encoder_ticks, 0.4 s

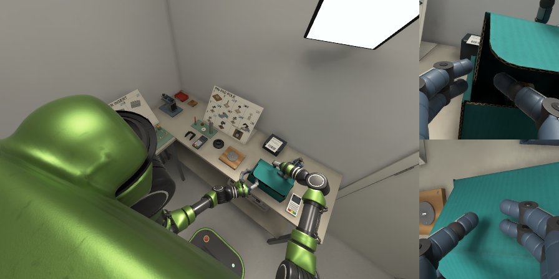R joints -10 12 91 56 -71 92, 615 -6 180, 37 32 -87, -1 -94 -34, 21, tips 0 -20 145, 12 19 147, -12 18 146. L joints -12 -13 78 128 -42 -39, 536 84 116, 100 -7 -3, -7 -99 9, 24, tips 0 13 144, 12 -25 147, -12 -29 146. Torso joints 750. Base. Camera 92 48 928, 47 39 -79, 64 -77 0
1936,2182,3084,2683,1236,3100,21,0,-20,145,12,19,147,-12,18,146,1912,1896,2930,3499,1571,1600,24,0,13,144,12,-25,147,-12,-29,146,750,0,0,2048

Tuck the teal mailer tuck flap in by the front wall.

1936,2183,3078,2684,1238,3097,22,0,-20,146,12,20,147,-12,21,147,1826,1744,3220,3129,1733,2066,23,0,20,146,12,-19,147,-12,-21,147,750,0,0,2048
